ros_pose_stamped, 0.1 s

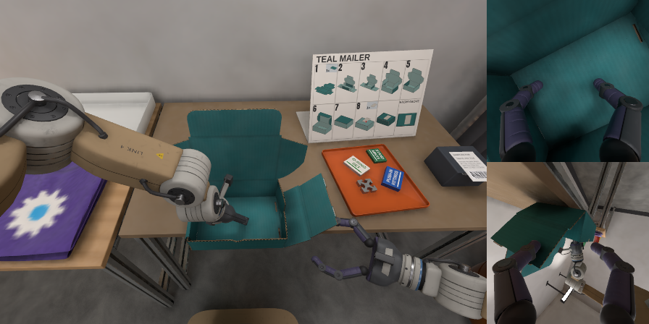R 290 -194 83, 50 82 -28, -87 44 -24, 82, tips 0 -53 145, 0 46 147. L 400 36 18, 39 -16 -91, -41 -91 -1, 82, tips 0 50 145, 0 -49 146. Base. Head -1 49. Camera 93 -5 600, 65 -1 -76, -2 -100 0
right_pose: {position: {x: 0.2899, y: -0.1943, z: 0.0831}, orientation: {x: -0.480, y: 0.642, z: 0.225, w: 0.554}}
right_gripper: {position: 0.0820}
right_thumb: {thumb_x: 0.0000, thumb_y: -0.0529, thumb_z: 0.1453}
right_index: {index_x: 0.0000, index_y: 0.0457, index_z: 0.1466}
left_pose: {position: {x: 0.4000, y: 0.0357, z: 0.0181}, orientation: {x: 0.955, y: -0.205, z: 0.211, w: 0.039}}
left_gripper: {position: 0.0824}
left_thumb: {thumb_x: 0.0000, thumb_y: 0.0498, thumb_z: 0.1452}
left_index: {index_x: 0.0000, index_y: -0.0491, index_z: 0.1464}
base: {forward: 0.0000, left: 0.0000, turn_left: 0.000}
head: {pan: -0.022, tilt: 0.861}

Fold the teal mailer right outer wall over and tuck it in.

right_pose: {position: {x: 0.2899, y: -0.1946, z: 0.0822}, orientation: {x: -0.481, y: 0.640, z: 0.226, w: 0.555}}
right_gripper: {position: 0.0802}
right_thumb: {thumb_x: 0.0000, thumb_y: -0.0498, thumb_z: 0.1454}
right_index: {index_x: 0.0000, index_y: 0.0463, index_z: 0.1466}
left_pose: {position: {x: 0.3996, y: 0.0365, z: 0.0101}, orientation: {x: 0.956, y: -0.205, z: 0.206, w: 0.042}}
left_thumb: {thumb_x: 0.0000, thumb_y: 0.0496, thumb_z: 0.1454}
left_index: {index_x: 0.0000, index_y: -0.0500, index_z: 0.1474}
